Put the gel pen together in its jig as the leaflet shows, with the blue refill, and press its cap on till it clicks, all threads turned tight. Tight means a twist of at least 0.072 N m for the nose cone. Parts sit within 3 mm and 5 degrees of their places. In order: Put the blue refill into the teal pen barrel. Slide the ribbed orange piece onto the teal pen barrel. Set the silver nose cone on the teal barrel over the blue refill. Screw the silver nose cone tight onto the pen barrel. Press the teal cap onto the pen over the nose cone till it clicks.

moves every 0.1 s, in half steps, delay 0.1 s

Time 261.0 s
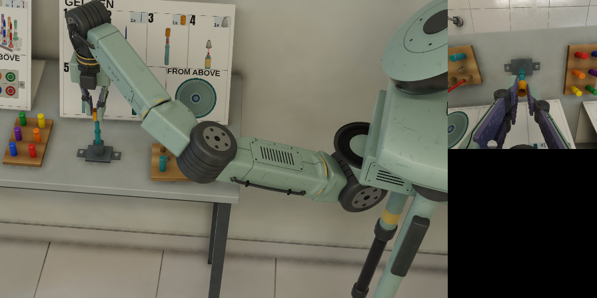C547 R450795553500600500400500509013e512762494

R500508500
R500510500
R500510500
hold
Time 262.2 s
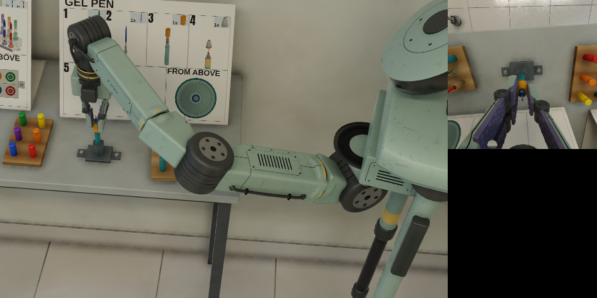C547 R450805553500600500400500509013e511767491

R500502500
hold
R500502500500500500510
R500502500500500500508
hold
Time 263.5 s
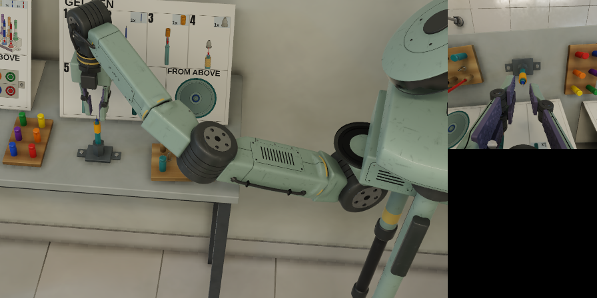C547 R451793553500600500400500509021e513761494

R590472488500494500500
R602486486500494500500
R609502487499492498500
R609516487499492498500
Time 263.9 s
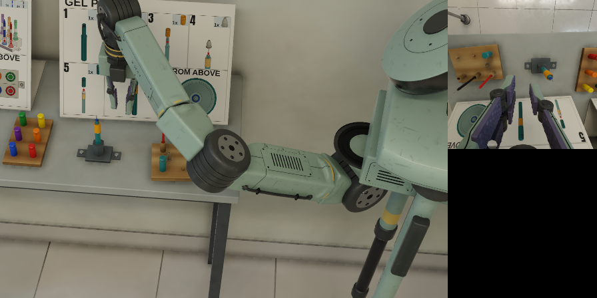C547 R468787551499600500400499505021e519757482

R597538488501492498500
R585560490501494496500
R554580492501494496500
R529596498
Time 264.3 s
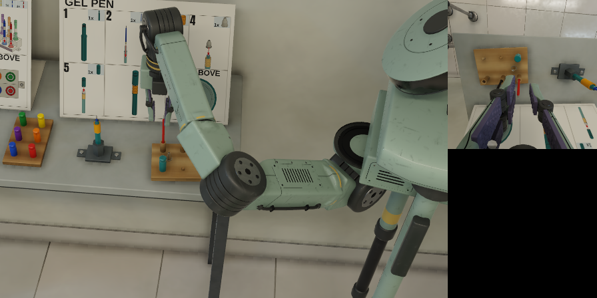C547 R488794549499600500400499500021e525757470

R508594500499498498500
R502586499
R500564500
R502544499
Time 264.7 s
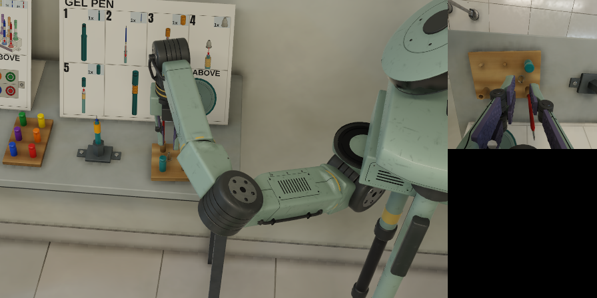C547 R492812548500600500400500498021e524765465

R500520500
hold
R500500500
hold
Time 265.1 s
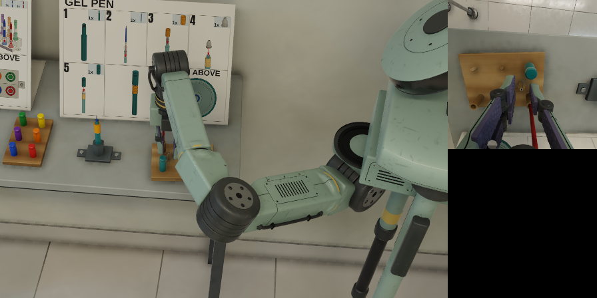C547 R492818548500600500400500498021e523768464

R500502500500500500497
R502518499500498500500
R506532500500496500500
R504534501
R502526499
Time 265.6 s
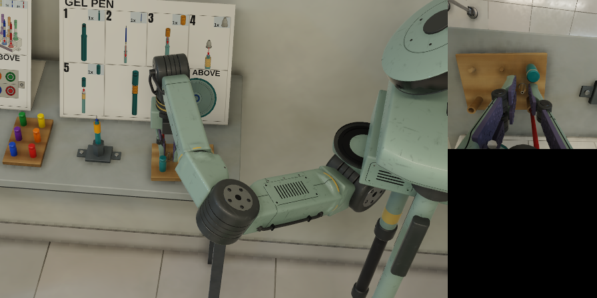C547 R493822548500600500400500496019e523769464

R500514500
hold
hold
R500500500
R500500500500500500481
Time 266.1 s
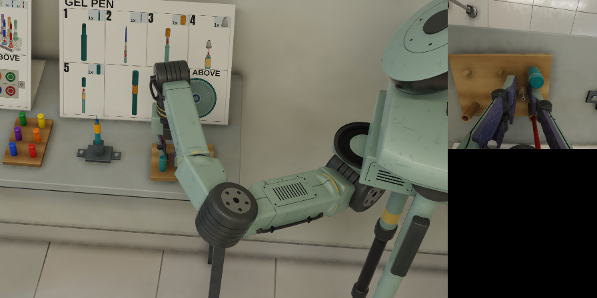C547 R493825548500600500400500496018e523771464

hold
hold
hold
hold
